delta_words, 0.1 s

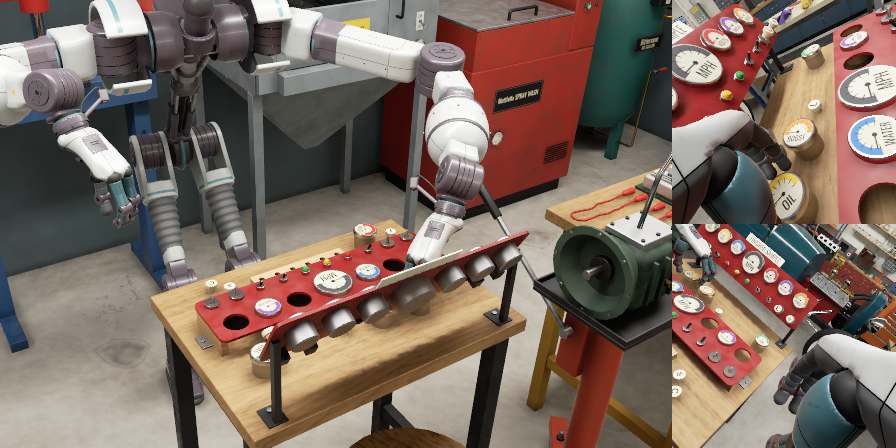R -410 735 1256, 0 100 0, 74 0 -67, 35, tips 21 30 153, 33 86 155, 9 86 154. L 206 936 1297, 0 100 -2, 45 2 89, 66, tips 21 -15 153, 34 -101 155, 9 -102 155. Base. Camera 1806, 1 51 86, 100 -3 0

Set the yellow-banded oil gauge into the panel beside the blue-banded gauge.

R right 0 open 1t500500500i500500500m500501500 L up 1 tipaway 0 close 2t500499500i500502500m500502500
